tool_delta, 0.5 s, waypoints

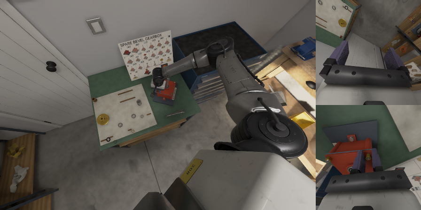R 3 698 403, 0 100 0, -98 0 20, 20. L -510 195 -105, 0 100 0, -71 0 -71, 94. Base. Head -45 68. Camera 1628, 0 93 37, 100 0 0

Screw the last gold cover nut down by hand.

R500500500500500395500 L500500500 B500500500
